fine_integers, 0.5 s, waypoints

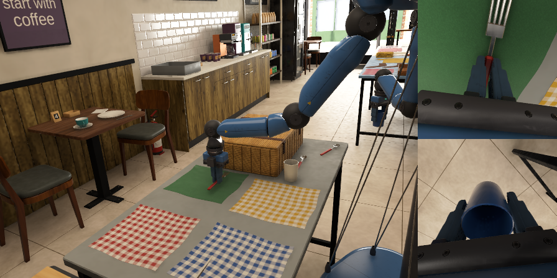R 329 -420 904, 0 0 -100, 19 98 0, 59. L 480 543 828, 0 0 -100, -91 -42 0, 11. Base. Camera -510 1225 1451, 78 -52 -34, -57 -82 -7
32936,-41975,90416,-3000,-31264,0,5915,47962,54288,82819,26465,-16865,-58,1103,0,0,0

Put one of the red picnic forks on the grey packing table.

32936,-42040,90449,-3000,-31280,19,5646,47950,54191,81635,26482,-16879,-47,762,-2,-12,-1
